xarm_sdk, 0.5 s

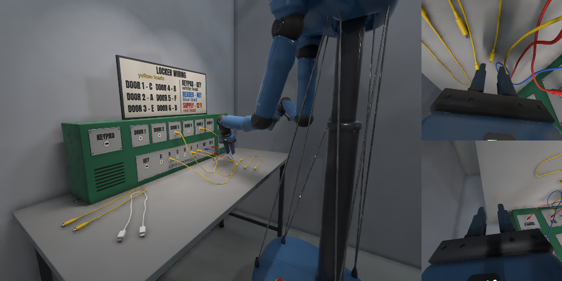R 354 -449 987, 46 7 -88, -15 99 0, 29. L 476 -45 870, -2 -37 -93, 100 -4 -1, 28. Base. Camera -135 1027 1157, 57 -80 -17, -81 -58 -2
right.set_servo_cartesian([353.6, -449.5, 986.5, 179.9, 27.9, -171.7])
right.set_gripper_position(258)
left.set_servo_cartesian([476.3, -45.3, 869.9, -179.6, 21.6, 87.8])
left.set_gripper_position(254)
base.move(0.0, 0.0, 0.0)

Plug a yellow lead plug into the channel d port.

right.set_servo_cartesian([353.4, -448.9, 987.1, 179.8, 27.9, -171.7])
left.set_servo_cartesian([476.6, -50.2, 857.0, -180.1, 23.0, 87.5])
base.move(-0.1, 0.1, 0.0)
